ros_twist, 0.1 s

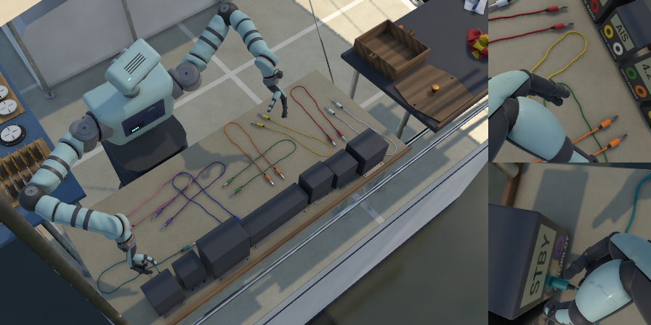R 630 -292 104, 70 55 -46, 0 -64 -77, 18, tips 13 18 104, 13 62 105, 6 36 63. L 442 421 217, 56 -66 -50, -17 -68 71, 81, tips 13 10 103, 18 -89 104, 3 -90 105. Base. Camera 1291 -337 1628, -44 31 -84, 61 79 -3

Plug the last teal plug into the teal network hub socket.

right_twist: {linear: {x: -0.010, y: -0.001, z: 0.006}, angular: {x: 0.00, y: 0.00, z: 0.00}}
right_gripper: {position: 0.018}
right_thumb: {thumb_x: 0.000, thumb_y: 0.000, thumb_z: 0.000}
right_index: {index_x: 0.000, index_y: 0.000, index_z: 0.000}
right_middle: {middle_x: 0.000, middle_y: 0.000, middle_z: 0.000}
left_twist: {linear: {x: -0.011, y: -0.001, z: 0.005}, angular: {x: 0.00, y: 0.00, z: 0.00}}
left_gripper: {position: 0.081}
left_thumb: {thumb_x: 0.000, thumb_y: 0.000, thumb_z: 0.000}
left_index: {index_x: 0.000, index_y: 0.000, index_z: 0.000}
left_middle: {middle_x: 0.000, middle_y: 0.000, middle_z: 0.000}
cmd_vel: {linear: {x: 0.000, y: 0.000}, angular: {z: 0.00}}
